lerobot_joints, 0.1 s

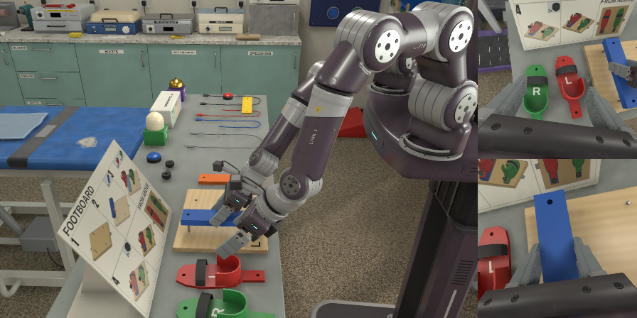R joints -38 64 54 24 -69 21 -84, 560 104 881, 58 4 -81, 7 -100 0, 51. L joints 32 25 53 85 -68 -30 -155, 486 333 1003, 60 -16 -78, -26 -96 0, 94. Torso joints 864. Base. Camera 405 993 1571, 9 -87 -49, -99 -10 0
{"right_j1.pos": -37.6, "right_j2.pos": 64.0, "right_j3.pos": 53.5, "right_j4.pos": 23.8, "right_j5.pos": -68.9, "right_j6.pos": 20.5, "right_j7.pos": -84.1, "right_grip.pos": 55, "left_j1.pos": 31.8, "left_j2.pos": 25.2, "left_j3.pos": 53.2, "left_j4.pos": 85.0, "left_j5.pos": -67.6, "left_j6.pos": -29.5, "left_j7.pos": -155.4, "left_grip.pos": 100, "t1.pos": 864.3, "forward.pos": 0.0, "left.pos": 0.0, "turn_left.pos": 0.0}

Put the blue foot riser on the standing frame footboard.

{"right_j1.pos": -37.6, "right_j2.pos": 65.3, "right_j3.pos": 53.1, "right_j4.pos": 23.0, "right_j5.pos": -69.2, "right_j6.pos": 20.4, "right_j7.pos": -83.9, "right_grip.pos": 44, "left_j1.pos": 31.8, "left_j2.pos": 25.2, "left_j3.pos": 53.3, "left_j4.pos": 85.0, "left_j5.pos": -67.6, "left_j6.pos": -29.5, "left_j7.pos": -155.4, "left_grip.pos": 100, "t1.pos": 864.4, "forward.pos": 0.0, "left.pos": 0.0, "turn_left.pos": 0.0}
